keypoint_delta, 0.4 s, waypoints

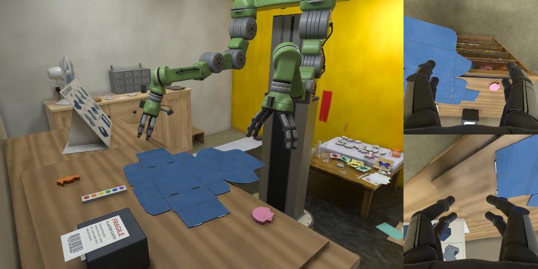R -256 368 1052, -37 93 -8, 19 0 -98, 58, tips 18 -37 147, 18 37 147, -18 37 147, -18 -37 147. L 215 301 778, -16 98 -13, 65 0 -76, 126, tips 18 74 147, 18 -74 147, -18 -74 147, -18 74 147. Base. Camera 442, -1 34 94, 100 2 0

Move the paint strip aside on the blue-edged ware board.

R497502498501500505502501496t500500500i500500500m500500500r500500500 L498501498500501500500501500 B548499531
